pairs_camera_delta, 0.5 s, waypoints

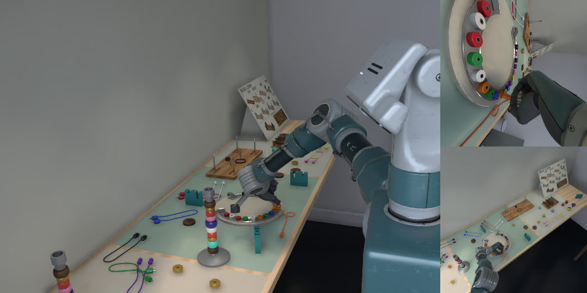R 192 184 1481, 73 53 43, -32 -29 90, 0, tips 17 40 106, 19 50 108, 7 46 63, -10 44 56, -22 42 51. Base. Camera 699, -6 -95 -32

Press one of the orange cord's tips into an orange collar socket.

position x=+5 y=+16 z=+1 rotation rx=-0.2 ry=+0.1 rz=-0.2 grip=+1 thumb thumb_x=+4 thumb_y=+26 thumb_z=-20 index index_x=+6 index_y=-23 index_z=-22 middle middle_x=+0 middle_y=+0 middle_z=-1 ring ring_x=+0 ring_y=+0 ring_z=+0 little little_x=+0 little_y=+1 little_z=+0 | base forward=+0 left=+0 turn_left=+0.0
